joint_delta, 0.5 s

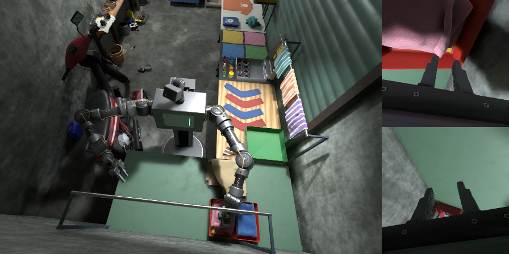R joints 104 71 -105 120 -48 0 41, 523 -334 1007, 44 43 -79, -87 -2 -50, 43. L joints 98 31 -116 58 -54 14 34, 730 345 942, 32 -13 -94, 95 2 32, 26. Torso joints 735. Base. Camera 771 124 2278, -48 -3 -88, -9 100 2

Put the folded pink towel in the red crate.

R500500500501500500500500 L525563535639492441546503 B500500500
